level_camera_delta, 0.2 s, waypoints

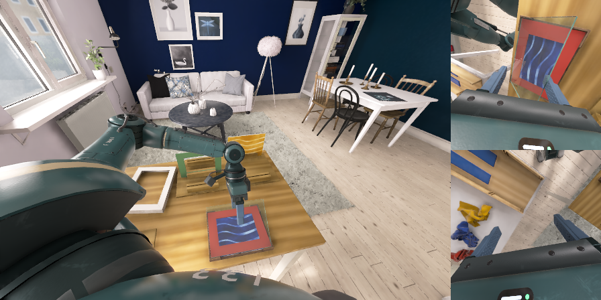R 503 217 -46, 0 100 0, -82 0 57, 110. L 40 476 271, 7 90 -42, -15 43 89, 76. Base. Head 35 38. Camera 584, 0 61 79, 100 0 0

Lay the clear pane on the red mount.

R500500500 L498523511500500500499 B500500500
